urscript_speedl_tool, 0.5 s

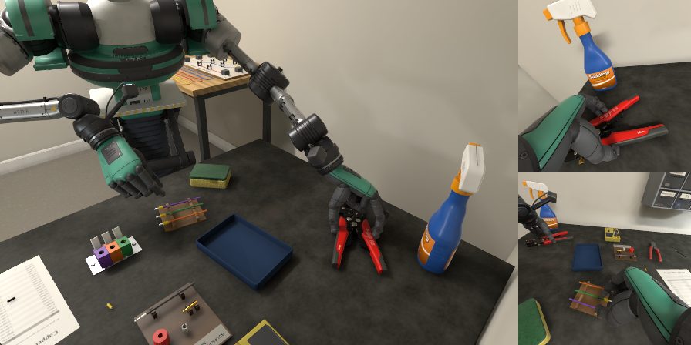R -216 387 536, 46 87 20, 41 0 -91, 6, tips 15 32 124, 16 62 126, 6 43 74, -10 40 66, -21 39 60. L 198 440 467, 0 95 -31, -99 5 16, 63, tips 16 -9 124, 23 -87 126, 6 -86 126, -10 -43 56, -22 -42 50. Base. Camera 457, 0 54 84, 100 0 0

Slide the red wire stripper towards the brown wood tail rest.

speedl(in_tool([0.000, 0.000, 0.000, 0.00, 0.00, 0.00]), a=5) # right
rq_move(239) # right
set_thumb([0.000, 0.000, 0.000]) # right
set_index([0.000, 0.000, 0.000]) # right
set_middle([0.000, 0.000, 0.000]) # right
set_ring([0.000, 0.000, 0.000]) # right
set_little([0.000, 0.000, 0.000]) # right
speedl(in_tool([-0.083, 0.111, -0.033, 0.04, -0.01, -0.15]), a=5) # left
rq_move(127) # left
set_thumb([0.000, 0.000, 0.000]) # left
set_index([0.000, 0.000, 0.000]) # left
set_middle([0.000, 0.000, 0.000]) # left
set_ring([0.000, 0.000, 0.000]) # left
set_little([0.000, 0.000, 0.000]) # left
set_base([0.000, 0.000, 0.000])
